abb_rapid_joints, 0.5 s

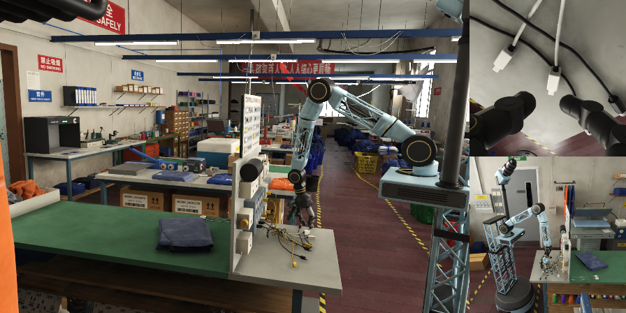R joints -5 55 -9 115 -5 22 34, 555 -68 69, -21 -15 -97, 85 -51 -11, 25, tips 0 -25 176, 30 125 157, 0 23 178, -30 122 159. Torso joints 709. Base. Camera 7 1655 702, 50 -85 -15, -86 -51 3
MoveAbsJ [-4.7,55.0,-8.6,115.4,-5.1,22.3,33.9], vmax, fine, tool0;
g_MoveTo 25.0;
Set_thumb [0.0,-25.1,175.9];
Set_index [30.3,124.8,156.8];
Set_middle [0.0,23.2,178.0];
Set_ring [-30.3,122.1,159.3];
Set_torso [708.6];
Set_base [0.0,0.0,0.0];

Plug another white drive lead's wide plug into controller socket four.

MoveAbsJ [-6.6,57.5,-9.6,112.4,-7.8,23.0,32.0], vmax, fine, tool0;
g_MoveTo 24.7;
Set_thumb [0.0,-25.3,175.9];
Set_index [30.3,125.4,156.8];
Set_middle [0.0,23.3,177.9];
Set_ring [-30.3,125.0,156.6];
